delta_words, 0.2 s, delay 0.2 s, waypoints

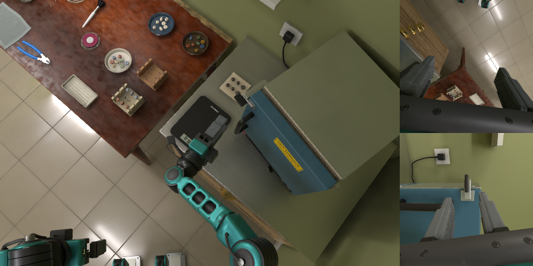R 67 883 253, 60 8 79, -8 -98 16, 40. L -271 749 -79, 0 100 0, -100 0 -8, 94. Camera 2085, 0 97 25, 100 0 0

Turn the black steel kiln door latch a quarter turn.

R right 9 down 8 away 26 tipaway 8 cw 7 tipleft 4 L right 0 tipaway 0
